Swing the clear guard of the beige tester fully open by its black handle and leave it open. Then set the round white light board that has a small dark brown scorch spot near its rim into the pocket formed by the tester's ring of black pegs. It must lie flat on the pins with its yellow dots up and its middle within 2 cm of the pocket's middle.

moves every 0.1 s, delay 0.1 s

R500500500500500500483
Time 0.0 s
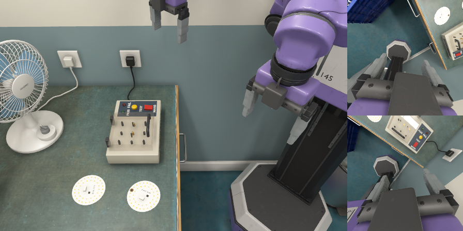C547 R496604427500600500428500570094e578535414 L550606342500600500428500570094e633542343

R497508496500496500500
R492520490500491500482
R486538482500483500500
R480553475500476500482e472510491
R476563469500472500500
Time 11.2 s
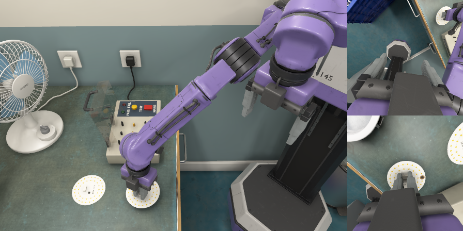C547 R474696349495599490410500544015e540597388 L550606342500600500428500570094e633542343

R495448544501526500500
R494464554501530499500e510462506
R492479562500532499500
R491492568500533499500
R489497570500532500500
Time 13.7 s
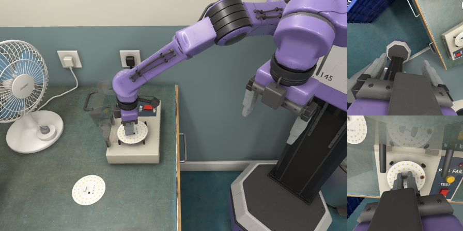C547 R460684402490599497473500596015e532579399 L550606342500600500428500570094e633542343

hold
R501500500500500500513
hold
hold
hold
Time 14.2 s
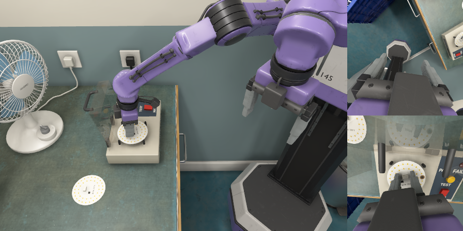C547 R460685402490599497473500596028e532579399 L550606342500600500428500570094e633542343

R500498500
R501489500
R505479500
R518469500
R533465499
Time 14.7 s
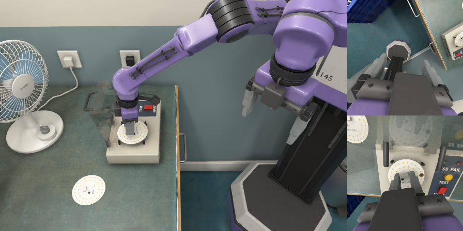C547 R461681402490599497473500596028e533577399 L550606342500600500428500570094e633542343

R546464499e539459489
R551466499500500500522e543461489
R546472500
R536478500
R522487500
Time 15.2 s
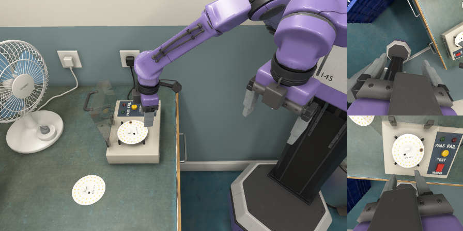C547 R480666402489599497473500596050e551559396 L550606342500600500428500570094e633542343

hold
hold
hold
R501500500
hold
hold
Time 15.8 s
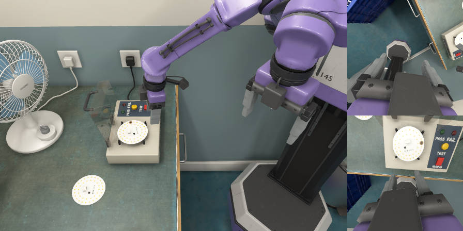C547 R482665402490599497473500596050e553557396 L550606342500600500428500570094e633542343

hold
hold
hold
hold
hold
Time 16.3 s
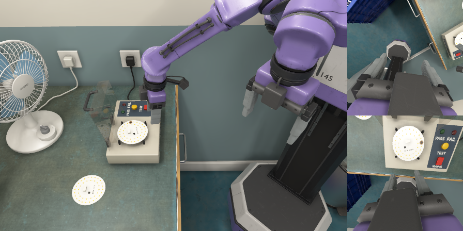C547 R483665402490599497473500596050e553557396 L550606342500600500428500570094e633542343

hold
R500500500
hold
hold
hold
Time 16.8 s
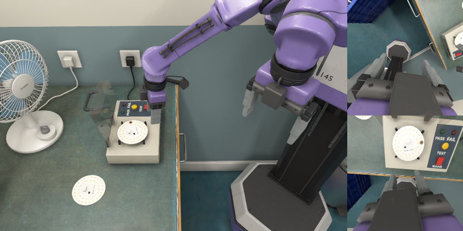C547 R483665402490599497473500596050e553557396 L550606342500600500428500570094e633542343

done
